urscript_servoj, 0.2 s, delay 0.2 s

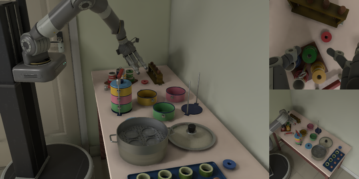R joints 23 49 68 119 112 -48 -18, 546 293 118, 31 21 -93, 55 -83 0, 72, tips 0 -49 176, 30 117 164, 0 46 178, -30 121 161. Torso joints 732. Base. Camera 700 -1322 707, -8 90 -43, 100 9 -1
servoj([0.4017, 0.8589, 1.1816, 2.0723, 1.9486, -0.8433, -0.3201])
rq_move(135)
set_thumb([0.000, -0.049, 0.176])
set_index([0.030, 0.117, 0.164])
set_middle([0.000, 0.046, 0.178])
set_ring([-0.030, 0.121, 0.161])
set_torso([0.732])
set_base([0.000, 0.000, 0.0000])

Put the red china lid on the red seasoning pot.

servoj([0.3349, 0.9908, 1.0698, 1.9022, 1.9278, -0.8745, -0.3410])
rq_move(133)
set_index([0.030, 0.125, 0.157])
set_ring([-0.030, 0.124, 0.157])
set_torso([0.733])
